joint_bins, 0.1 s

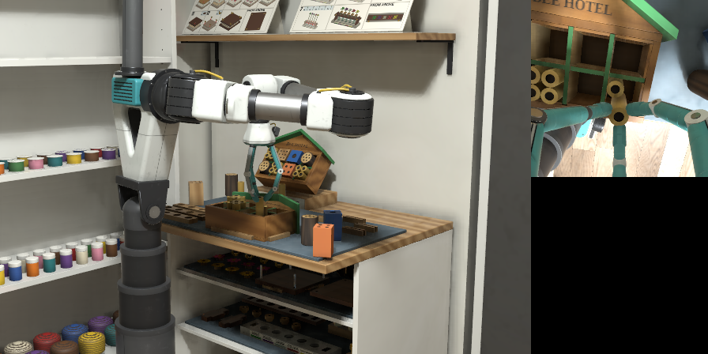R joints 84 56 -79 140 -90 97 4, 279 -155 962, 1 -1 -100, -18 -98 0, 17, tips 0 -16 199, 12 7 199, -12 7 199. Torso joints 355. Base. Camera -899 -1743 1370, 59 79 -18, 80 -60 0

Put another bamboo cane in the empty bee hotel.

126 127 127 128 125 127 129 3 128 128 128 128 128 128 128 128 128 128 128 128 128
